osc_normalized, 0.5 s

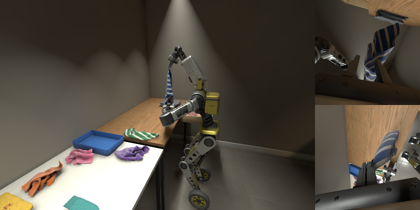R 390 -156 1390, 43 17 -89, -81 -36 -46, 2. L 318 -2 1035, 4 -100 8, 100 4 0, 40. Base. Camera -61 1247 1430, 38 -88 -29, -92 -38 -3

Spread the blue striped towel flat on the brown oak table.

[0.000, 0.000, 0.000, 0.000, 0.000, 0.000, 0.99, 0.001, -0.083, 0.005, -0.028, -0.002, 0.000, 0.27, 0.000, 0.000, 0.000]
